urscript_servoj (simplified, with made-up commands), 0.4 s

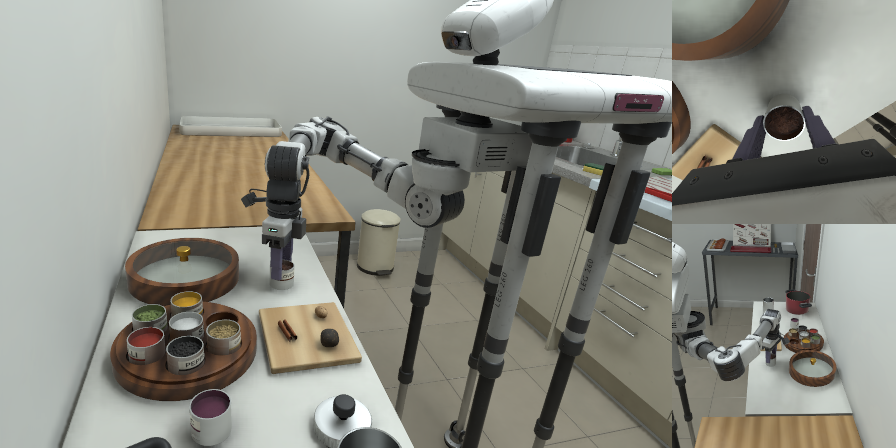R joints 67 102 -79 130 -73 90 -81, 597 0 41, 0 1 -100, -58 -82 -1, 51. Torso joints 567. Base. Camera 827 805 485, -37 -85 -38, -93 37 7
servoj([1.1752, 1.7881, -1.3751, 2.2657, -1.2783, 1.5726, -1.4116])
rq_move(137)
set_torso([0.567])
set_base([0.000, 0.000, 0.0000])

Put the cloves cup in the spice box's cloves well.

servoj([1.1443, 1.8261, -1.3123, 2.2092, -1.2112, 1.6124, -1.4177])
rq_move(151)
